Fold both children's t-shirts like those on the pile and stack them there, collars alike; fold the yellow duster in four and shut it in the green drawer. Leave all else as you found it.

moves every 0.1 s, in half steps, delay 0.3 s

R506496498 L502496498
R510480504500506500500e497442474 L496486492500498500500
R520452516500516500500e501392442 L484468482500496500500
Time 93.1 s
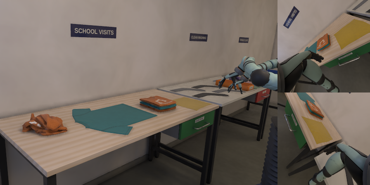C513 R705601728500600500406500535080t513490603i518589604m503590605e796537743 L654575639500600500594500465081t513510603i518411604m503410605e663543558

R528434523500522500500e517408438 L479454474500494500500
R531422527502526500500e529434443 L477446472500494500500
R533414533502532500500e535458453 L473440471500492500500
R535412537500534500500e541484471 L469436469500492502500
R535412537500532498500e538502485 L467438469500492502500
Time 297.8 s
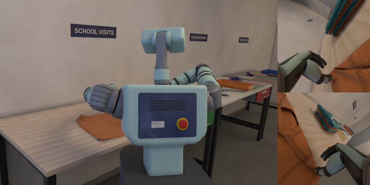C513 R537617596501600500535500594030t513518605i518561605m504561605e595540579 L466615661485591539463531413030t513482605i518439605m504439605e443575553

R508450514500466500500 L500460424484510494500
R508450514500466500500 L500460424484510492500
R508450514500466500500 L499460426484510492500
R508450514498466500500 L497460426484510492500
R508448516500466500500 L497460426484510492500
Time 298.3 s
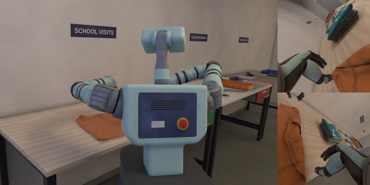C513 R538603600500600501506499600030t513518605i518561605m504561605e609537574 L466604645491595531459525412030t513482605i518439605m504439605e426568545

R508448514500466502500 L499460428484510492500
R508450514500466502500 L499460428482510492500
R508450514500466500500 L499458428482510494500
R508450514500466500500 L499458428484510494500
R508454512500470500500 L499464434486510492500
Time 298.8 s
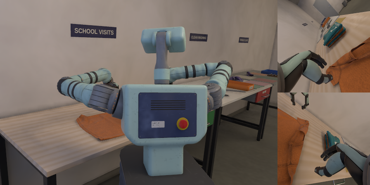C513 R540591604500600500476500597030t513518605i518561605m504561605e618536569 L466595626499598520453517413030t513482605i518439605m504439605e416562537

R506472506502482500500 L499478460490506494500
hold
R500498500
hold
hold
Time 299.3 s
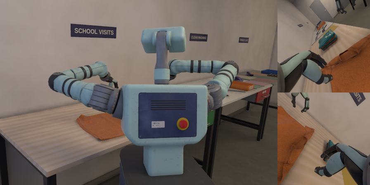C513 R542581607500600501453499588030t513518605i518561605m504561605e625535565 L466587611505599509448510415030t513482605i518439605m504439605e409556529

hold
R502496496
R502496496
hold
hold
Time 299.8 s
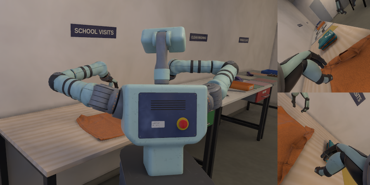C513 R542581607500600501453499588030t513518605i518561605m504561605e625535565 L466587611506599508448510415030t513482605i518439605m504439605e409556529

L522524500508500496500
L544552503516500490500e502536504
L550560503520500488500e502546504
L550560501520500488500
L550562501520500486500
L550560503520500486500
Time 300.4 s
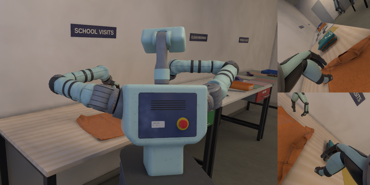C513 R542581607500600501453499588030t513518605i518561605m504561605e625535565 L471593612509599514448517416030t513482605i518439605m504439605e409560529

L550560501520500488500
L548558501518500488500
L536552505512500492500
L522542508
L516536508
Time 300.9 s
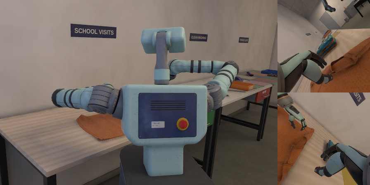C513 R542581607500600501453499588030t513518605i518561605m504561605e625535565 L485610614520593532451538421030t513482605i518439605m504439605e412578530

L516534510
L522518516
L528504525
L529498529
L529496527
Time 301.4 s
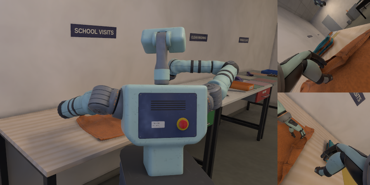C513 R542581607500600501453499588030t513518605i518561605m504561605e625535565 L493624618523590537452543424030t513482605i518439605m504439605e420592532

L526492523
L522492518
L522490518
L520490518
L520490518
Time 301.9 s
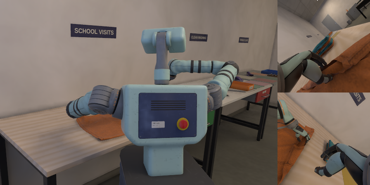C513 R542581607500600501453499588030t513518605i518561605m504561605e625535565 L500624625523590537452543424030t513482605i518439605m504439605e428592539

L520490518
L522492520
L524496520
L524496520
L524496520
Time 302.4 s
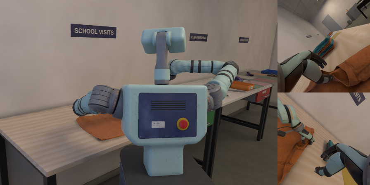C513 R542581607500600501453499588030t513518605i518561605m504561605e625535565 L505622631523590537452543423030t513482605i518439605m504439605e433590543

L524496520
L522496520
L522498518
L522500518
L520502518
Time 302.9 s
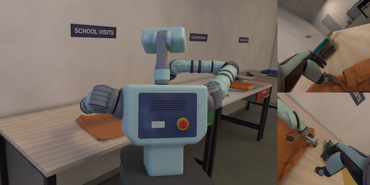C513 R542581607500600501453499588030t513518605i518561605m504561605e625535565 L513622638523590537452543423030t513482605i518439605m504439605e443588549

L520500516
L520500516
L518496516500500502500
L514474512494500506500
L508448506488500508500
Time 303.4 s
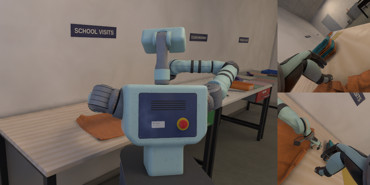C513 R542581607500600501453499588030t513518605i518561605m504561605e625535565 L518623644523590537452543423030t513482605i518439605m504439605e451587552

L504436502484500510500
L504440502484500510500
L502462500
L500484496498500502500
L498496496
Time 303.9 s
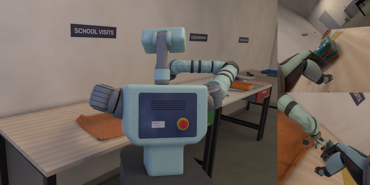C513 R542581607500600501453499588030t513518605i518561605m504561605e625535565 L522615647518594529450534420030t513482605i518439605m504439605e458577557

hold
L494494492500498500500
R494498496500498500500 L472478475498494500500
R490502494500498498500 L451462457496490502500e428476489
R486504494500498496500 L439454449496488502500
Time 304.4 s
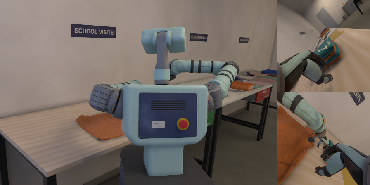C513 R542581607500600501453499588030t513518605i518561605m504561605e625535565 L522611648515596525449529419030t513482605i518439605m504439605e460573558

R486502494502496496500 L437454449494488502500
R488502494 L439456449494486502500
R490504494500498498500 L441454449494486502500
R488504494500496498500 L441454449494488502500
R488502494502496498500 L441454451494488502500
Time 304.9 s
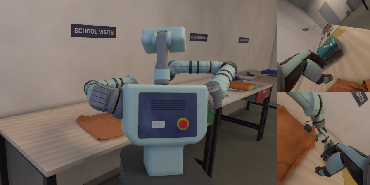C513 R539582606502600501451500587030t513518605i518561605m504561605e623535567 L508601636511597523458526413030t513482605i518439605m504439605e438566553

R488502496502498498500 L439454451494488502500
R486508496502498496500 L439456449492486502500
R476526496504496492500 L441466443492484502500
R464546497508494490500 L445476437492482502500
R456556497508494488500 L445482435492482502500
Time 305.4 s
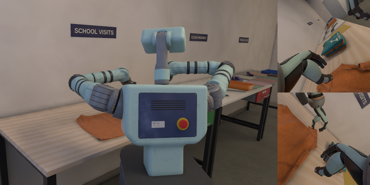C513 R536584606504600502449500586030t513518605i518561605m504561605e619536569 L491589623507598521469522407030t513482605i518439605m504439605e423557543

R456556497508494486500 L445482435492482502500
R458554497510494486500 L445482435492480502500
R458554497510494488500 L445482435492480502500e465468447
R458556497510492488500 L445482435492480502500e469466445
R462556499510492488500 L447482433492480502500
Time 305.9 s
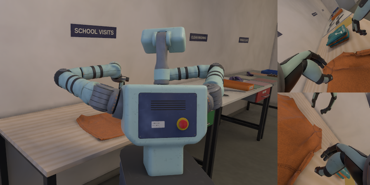C513 R527597606514599508445501583030t513518605i518561605m504561605e608540575 L477584608503599516483516403030t513482605i518439605m504439605e412551533

R472550501508494492500 L453486427490478500500
R484546504504496496500 L458488419490476500500
R492544504502496498500 L460488415490474500500
R494544504504496498500 L462486413488474500500
R492544506504496496500 L462488413488474500500
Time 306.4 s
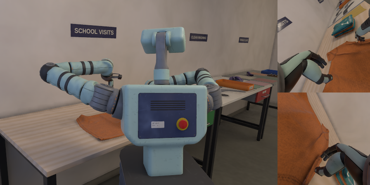C513 R517612606524595518440501580030t513518605i518561605m504561605e593549581 L462581589500600510503510401030t513482605i518439605m504439605e403543516

R494540508502496496500 L464490421490476500500
R508524512 L477492452494486500500
R522506520502498502500 L494494484496494500500
R528500525 L502496498498498500500
R528498525e518494498
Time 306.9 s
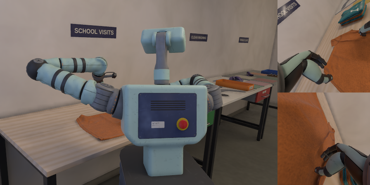C513 R514625608527594521437501577030t513518605i518561605m504561605e588558582 L451579566500600502527502404030t513482605i518439605m504439605e398537496

R526492525e518492496
R526490521
R526490521
R526492523
R528496525
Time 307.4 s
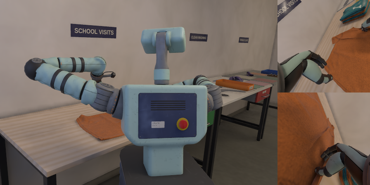C513 R520626615526594522436500577030t513518605i518561605m504561605e594558581 L450578564500600500529500404030t513482605i518439605m504439605e398536494

R528502525
R530504525
R530502525
R528498525
R524492518
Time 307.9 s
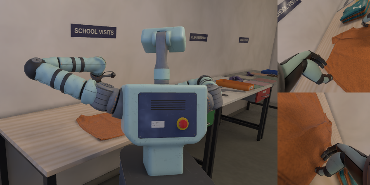C513 R527626622526594522436500577030t513518605i518561605m504561605e600558580 L450578564500600500529500404030t513482605i518439605m504439605e398536494

R516466494496502506500
R509438470490504512500
R507426458490506514500 L502496496
R507426456490506514500e528452485
R507424458488506514500
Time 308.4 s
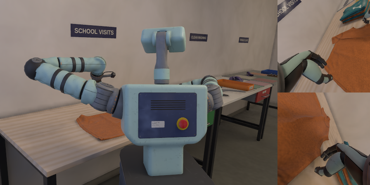C513 R534624627525595520437500577030t513518605i518561605m504561605e605557579 L450578564500600500529500404030t513482605i518439605m504439605e398536494

R507424458488506514500
R507426458488504516500
R507426456488504516500
R505426456488506514500
R505430460488506512500
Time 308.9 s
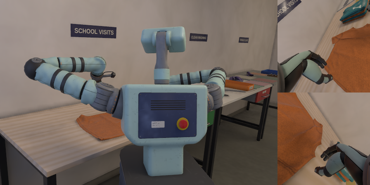C513 R535604615512599510441500581030t513518605i518561605m504561605e614544574 L450578564500600500529500404030t513482605i518439605m504439605e398536494

R505456474492502508500
hold
hold
hold
hold
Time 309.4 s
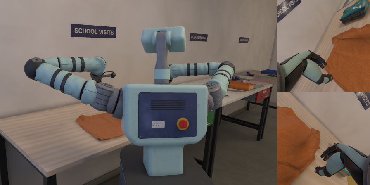C513 R536587605500600500444500583030t513518605i518561605m504561605e621536568 L450578564500600500529500404030t513482605i518439605m504439605e398536494

B500500501
B502497507
B505492519
B508488532
B510483544
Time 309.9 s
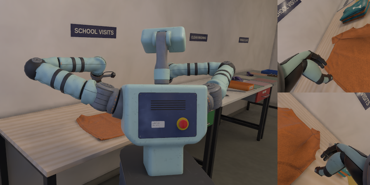C513 R536587605500600500443501582030t513518605i518561605m504561605e621536569 L450578564500600500530500404030t513482605i518439605m504439605e398536493

B513479554
B516476562
B517474568
B518473572
B519473573
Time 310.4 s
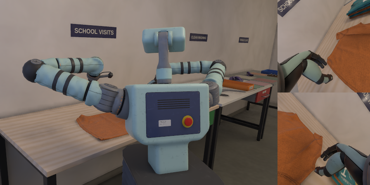C513 R523587611500600500433501574030t513518605i518561605m504561605e613536586 L444578558500600500542500409030t513482605i518439605m504439605e403536482

B518473571
R500496498 B517475567
B515477560
B513480551
B510485541
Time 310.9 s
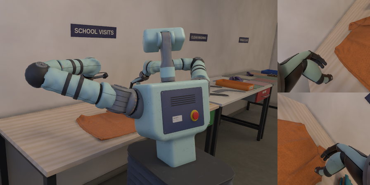C513 R495587617501600500414501551030t513518605i518561605m504561605e585536622 L434578543500600500567500426030t513482605i518439605m504439605e419536456

B507489529
B503494515
hold
hold
hold
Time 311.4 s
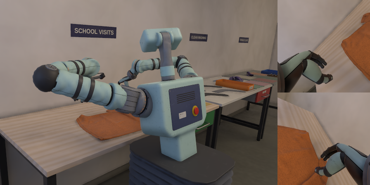C513 R479587617501600500407501537030t513518605i518561605m504561605e571536634 L431578535500600500578500437030t513482605i518439605m504439605e428536447

hold
hold
hold
hold
hold
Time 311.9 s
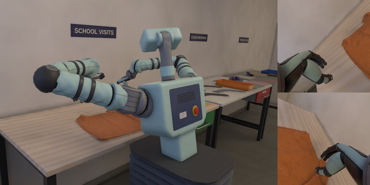C513 R479587617501600500407501536030t513518605i518561605m504561605e570536634 L431578534500600500578500438030t513482605i518439605m504439605e429536447

R504502518t500499500i500501500m500501500 L495518534500506500500t500501500i500499500m500499500
R505508538500502500500 L487538570500512500500
R505512546500504500500 L482546584500514500500
R507510546 L484548584500514500500
R509508542500502500500 L486546580502514502500
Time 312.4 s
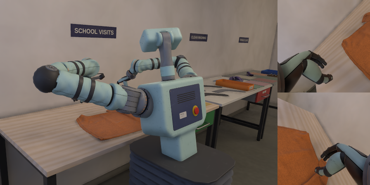C513 R479587619500600500407500536031t513518605i518561605m504561605e572537635 L430581539500600500576500435031t513482605i518439605m504439605e425539454

R507506540500504500500 L486544578502514502500
R507506540 L486546578502512502500
R507508542502502502500 L484546580502512502500
R505508544502504502500 L484546580502514500500
R505508544 L484546580502514500500
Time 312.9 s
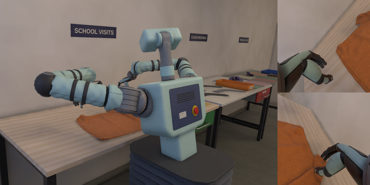C513 R480591632501600499408501539032t513517605i518562605m504562605e575540636 L425595562500600499567499426032t513483605i518438605m504438605e418549475

R505508542500502500500 L484546580502514502500
R505508538 L485546574502514502500
R503508530502502500500 L489548554
R500508520 L493552532
R498506516 L494554524
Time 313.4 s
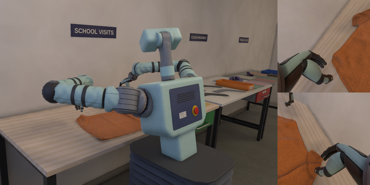C513 R481594645500600499409500541032t513517605i518562605m504562605e577543636 L421608585501600499557498418032t513483605i518438605m504438605e419561494

R496506516 L494552520
R498504512 L498540512
R500502506 L500526502e504514508
R500500504 L500520498e502508504
R500498502 L502518496
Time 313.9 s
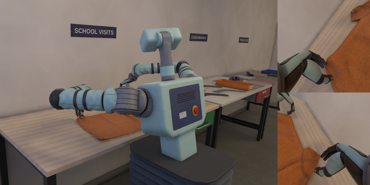C513 R481597651500600500409500542032t513517605i518562605m504562605e576545637 L418622593500600499556499417032t513483605i518438605m504438605e421569500

R500498500 L502510498
hold
hold
hold
hold
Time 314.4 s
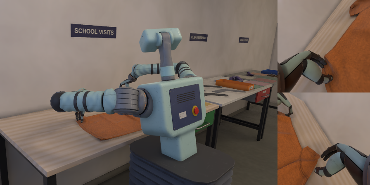C513 R480598653500600500409500542032t513517605i518562605m504562605e576546637 L418628594500600500556500417032t513483605i518438605m504438605e421572501

R498498498
hold
Li500500501
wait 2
R500496500 L502502496t500494500i500505500m500505500
L502502494i500507500
L504502492
L504502492t500495500i500507499m500505500
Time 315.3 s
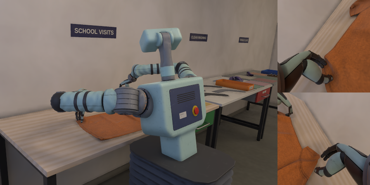C513 R480598653500600500409500542032t513517605i518562605m504562605e575546637 L418628594500600500556500417032t513483605i517439606m504439605e421572501

L504502492t500495500i500507499m500504500
L504502492i500507500m500504501
L504502492t500495500m500504500
L504502492t500495500i500505500m500505500
L504502492t500495500i500507500m500505500
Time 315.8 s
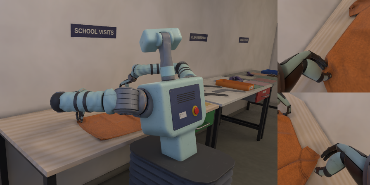C513 R480598653500600500409500542032t513517605i518562605m504562605e575546637 L419628593500600500555500417016t513475605i517448605m504446605e421572500

L504502492t500494500i500507500m500505500
L504502494t500494500i500508499m500505500
L504502494t500494500i500508498m500505500
Lt500493500m500505500
Lt500497499i500504499m500506500
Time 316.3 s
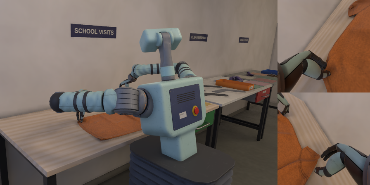C513 R480598653500600500409500542032t513517605i518562605m504562605e575546637 L420628592500600500556500417003t513469605i518455606m504453605e421572499

Lm500507499
Lt501488497i499508497m500505498
Lt502481495i498511496m500505497
Lt502474492i498514494m501506496
L498500494t503474491m501507496
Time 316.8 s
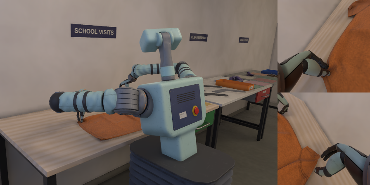C513 R480598653500600500409500542032t513517605i518562605m504562605e575546637 L420627592500600500556500417000t512469606i518457606m503457607e421572499

L496496494t503475491i499515493
L494490494500498500500
L494486494
L492488490500496500500
L484492486500492500500
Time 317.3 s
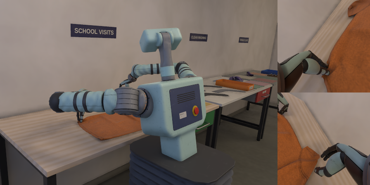C513 R480598653500600500409500542032t513517605i518562605m504562605e575546637 L420627591500600500556500417000t511467606i516457606m504457606e420571498

L478496486502490500500
L474498483500490500500
L474498483500490500500
L476496484500490500500
L476496484500490500500
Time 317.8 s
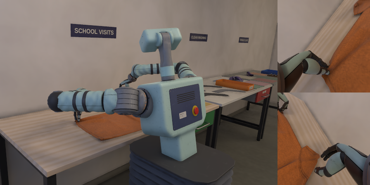C513 R480598653500600500409500542032t513517605i518562605m504562605e575546637 L415626588500600500561500421000t512467606i518457606m504457606e419570495

L476496484500488500500
L482496488
L492496494
L498498498500498502500
hold
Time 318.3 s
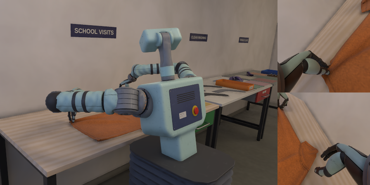C513 R480598653500600500409500542032t513517605i518562605m504562605e575546637 L408625584500600500569500427000t512467606i518457606m504457606e419570493

L502496498500500500500
hold
R484510498500498500500
R452536501500496500500 L502498498
R430554505500494500500
